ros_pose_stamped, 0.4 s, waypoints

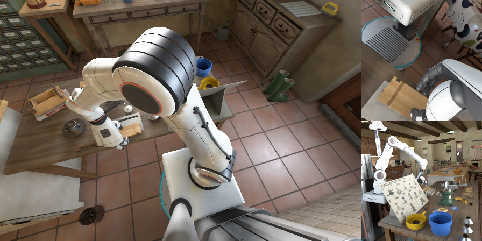R 362 372 61, 43 3 -90, -90 -6 -44, 47, tips 22 32 177, 34 101 178, 9 100 178, -14 57 94, -30 56 85. Base. Camera 4 141 738, 46 -13 -88, -27 -96 0
pose: {position: {x: 0.3618, y: 0.3723, z: 0.0614}, orientation: {x: -0.710, y: 0.668, z: -0.153, w: 0.163}}
gripper: {position: 0.0469}
thumb: {thumb_x: 0.0216, thumb_y: 0.0322, thumb_z: 0.1765}
index: {index_x: 0.0338, index_y: 0.1006, index_z: 0.1782}
middle: {middle_x: 0.0087, middle_y: 0.1002, middle_z: 0.1778}
ring: {ring_x: -0.0138, ring_y: 0.0571, ring_z: 0.0939}
little: {little_x: -0.0302, little_y: 0.0556, little_z: 0.0848}
base: {forward: 0.0000, left: 0.0000, turn_left: 0.000}

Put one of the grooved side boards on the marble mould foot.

pose: {position: {x: 0.3603, y: 0.3719, z: 0.0412}, orientation: {x: -0.699, y: 0.654, z: -0.195, w: 0.214}}
gripper: {position: 0.0470}
thumb: {thumb_x: 0.0217, thumb_y: 0.0319, thumb_z: 0.1765}
index: {index_x: 0.0340, index_y: 0.1002, index_z: 0.1783}
middle: {middle_x: 0.0086, middle_y: 0.1004, middle_z: 0.1779}
ring: {ring_x: -0.0139, ring_y: 0.0572, ring_z: 0.0940}
little: {little_x: -0.0299, little_y: 0.0554, little_z: 0.0849}
